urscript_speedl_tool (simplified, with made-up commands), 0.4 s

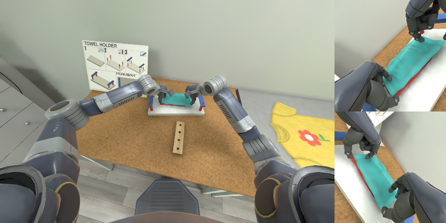R 134 488 473, -1 100 6, -36 -6 93, 24, tips 15 20 124, 15 74 125, 6 44 74, -10 40 66, -21 39 59. L -27 508 497, 2 100 5, -37 5 -93, 24, tips 15 -20 124, 15 -73 126, 6 -44 74, -10 -40 66, -21 -39 60. Base. Head 0 52. Camera 1373, 0 79 62, 100 0 0

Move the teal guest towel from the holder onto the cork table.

right: speedl(in_tool([0.001, -0.005, 0.083, 0.00, 0.01, 0.03]), a=5)
right: rq_move(192)
right: set_thumb([0.000, 0.000, 0.000])
right: set_index([0.000, 0.000, 0.000])
right: set_middle([0.000, 0.000, 0.000])
right: set_ring([0.000, 0.000, 0.000])
right: set_little([0.000, 0.000, 0.000])
left: speedl(in_tool([-0.001, 0.003, 0.045, 0.00, 0.00, 0.00]), a=5)
left: rq_move(192)
left: set_thumb([0.000, 0.000, 0.000])
left: set_index([0.000, 0.000, 0.000])
left: set_middle([0.000, 0.000, 0.000])
left: set_ring([0.000, 0.000, 0.000])
left: set_little([0.000, 0.000, 0.000])
set_base([0.000, 0.000, 0.000])
set_head([0.00, 0.00])
